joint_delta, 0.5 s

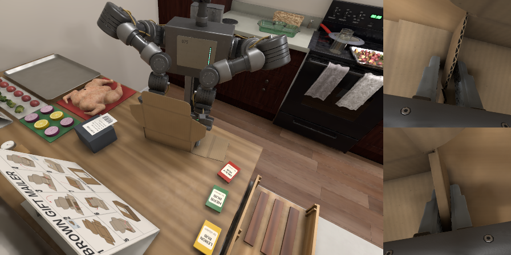R joints 118 6 -121 108 -63 -11 14, 582 -92 28, 51 -5 -86, -9 -100 1, 10. L joints 115 15 -120 107 -59 -12 -5, 597 118 18, 48 -4 -88, -9 -100 0, 20. Torso joints 607. Base. Camera 1123 196 642, -69 -13 -71, -24 97 6

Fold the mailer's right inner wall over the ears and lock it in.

R500501500506501491504490 L520502510508489506507501 B500500500
